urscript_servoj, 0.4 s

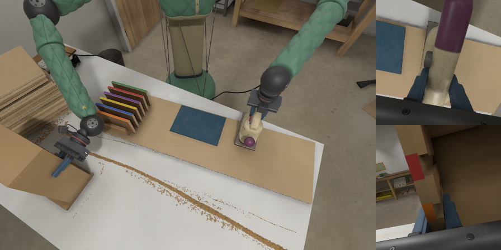R joints 92 46 -120 75 -7 -62 -58, 1079 -553 1016, 85 -52 0, -52 -85 0, 18. L joints 95 39 -104 85 -85 80 -159, 899 224 989, 0 0 -100, 42 91 0, 34. Torso joints 707. Base. Camera 1306 -75 1669, -49 1 -87, 8 100 -3
servoj([1.6040, 0.7978, -2.0985, 1.3005, -0.1277, -1.0785, -1.0086]) # right
rq_move(213) # right
servoj([1.6661, 0.6750, -1.8077, 1.4916, -1.4909, 1.3919, -2.7781]) # left
rq_move(175) # left
set_torso([0.707])
set_base([0.000, 0.000, 0.0000])

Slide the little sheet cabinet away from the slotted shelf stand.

servoj([1.5931, 0.7389, -2.0758, 1.2615, -0.0954, -1.0961, -1.0372]) # right
rq_move(234) # right
servoj([1.6702, 0.6771, -1.8061, 1.4928, -1.4880, 1.3977, -2.7818]) # left
rq_move(198) # left
set_torso([0.708])
set_base([0.000, 0.000, -0.0007])
